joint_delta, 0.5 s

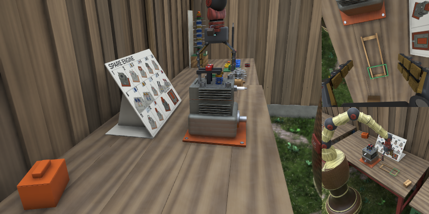R joints 44 29 30 77 1 45 53, 488 -444 168, -1 2 -100, 99 -14 -1, 123. Torso joints 271. Base. Camera 390 629 381, 31 -89 -33, -95 -30 -7

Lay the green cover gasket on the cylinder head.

R558673466349495504368499
